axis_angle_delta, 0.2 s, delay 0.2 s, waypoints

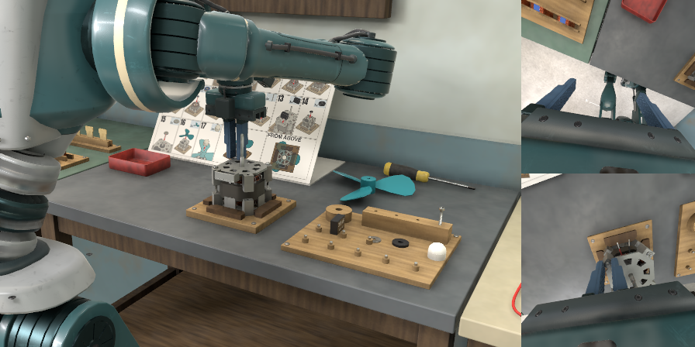R 419 -160 106, 0 -2 -100, -20 -98 1, 13. L 320 200 245, 0 0 -100, 0 -100 0, 110. Base. Camera -601 -594 435, 89 33 -32, 35 -93 1

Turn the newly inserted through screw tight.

right position: 0.0 0.1 0.1; rotation: 0.00 0.01 1.00 48.7; gripper: 0.0
left position: 0.0 0.0 0.0
base: 0.0 0.0 0.0
